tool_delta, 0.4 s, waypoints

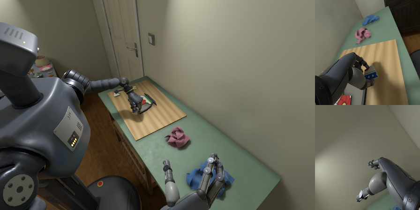R 63 339 183, 18 5 98, 90 -41 -14, 96, tips 15 -12 123, 21 106 124, 4 106 125, -13 107 122, -28 104 102. L -181 739 804, -5 99 -16, -87 4 50, 24, tips 15 -19 125, 15 -71 125, 6 -43 68, -10 -41 60, -21 -40 55. Camera 1594, -2 65 76, 100 3 0

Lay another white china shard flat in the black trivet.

R500500500500500500500 L463524494512497441485t501495499i500504499m500500501r500501500l501500500
